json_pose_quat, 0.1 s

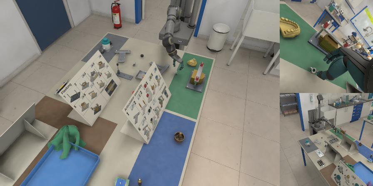R 599 200 77, 0 -1 -100, 24 97 -1, 36, tips 13 15 104, 18 63 105, 3 64 105. Base. Camera 1676 360 1032, -58 -26 -77, -40 92 -1
{"arm": {"position": [0.599, 0.200, 0.077], "rotation": [0.000, -0.122, -0.992, 0.003], "gripper": 0.036, "thumb": [0.013, 0.015, 0.104], "index": [0.018, 0.063, 0.105], "middle": [0.003, 0.064, 0.105]}, "base": [0.000, 0.000, 0.000]}

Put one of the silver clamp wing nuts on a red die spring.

{"arm": {"position": [0.599, 0.200, 0.051], "rotation": [-0.001, -0.127, -0.992, -0.003], "gripper": 0.037, "index": [0.018, 0.064, 0.105]}}
